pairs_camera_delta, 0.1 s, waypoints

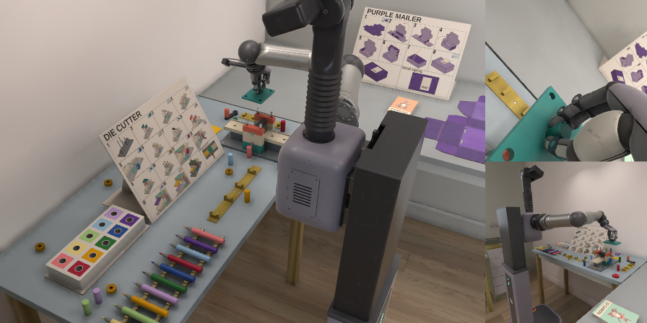R 52 -238 1711, -1 80 60, 46 -52 72, 9, tips 13 29 104, 20 50 105, 5 51 105, -8 37 47. Base. Camera 1007, 0 -81 -59

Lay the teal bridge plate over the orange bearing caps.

position x=+1 y=+0 z=+0 rotation rx=-0.1 ry=-0.3 rz=-0.2 grip=-9 thumb thumb_x=+1 thumb_y=+10 thumb_z=-3 index index_x=+0 index_y=-5 index_z=-1 middle middle_x=+0 middle_y=-6 middle_z=-2 ring ring_x=+0 ring_y=+0 ring_z=+0 | base forward=-27 left=+45 turn_left=+0.0
